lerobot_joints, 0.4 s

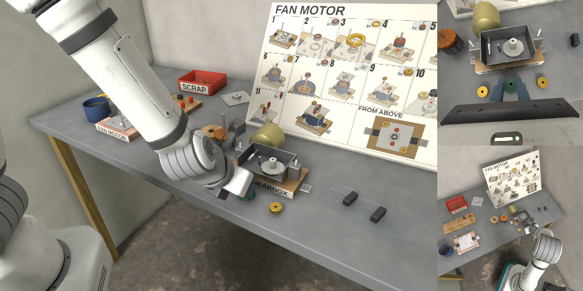R joints 88 17 139 107 26 37, 172 -440 36, 44 -47 -77, -73 -68 0, 25. Torso joints 498. Base. Camera -285 -359 461, 82 -6 -56, -12 -99 -8
{"j1.pos": 87.6, "j2.pos": 16.6, "j3.pos": 139.3, "j4.pos": 107.4, "j5.pos": 26.0, "j6.pos": 37.3, "grip.pos": 23, "t1.pos": 497.6, "forward.pos": 0.0, "left.pos": 0.0, "turn_left.pos": 0.0}

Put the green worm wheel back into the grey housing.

{"j1.pos": 87.6, "j2.pos": 16.6, "j3.pos": 139.3, "j4.pos": 107.9, "j5.pos": 26.0, "j6.pos": 36.8, "grip.pos": 7, "t1.pos": 497.6, "forward.pos": -0.1, "left.pos": 0.0, "turn_left.pos": 0.0}
